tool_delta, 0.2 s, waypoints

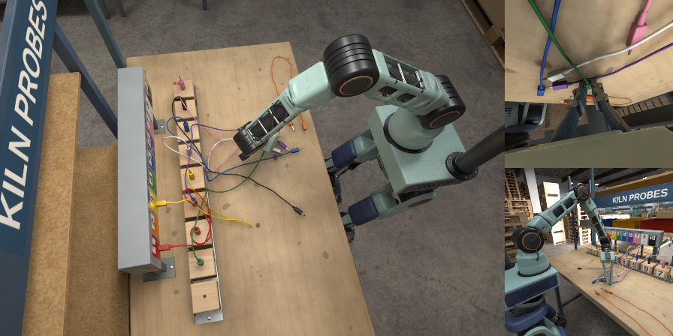R 112 985 588, 33 76 56, -86 0 50, 12. Base. Camera 1008, 4 91 41, 100 -4 0

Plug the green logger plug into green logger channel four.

R494500492500500500488 B500500500
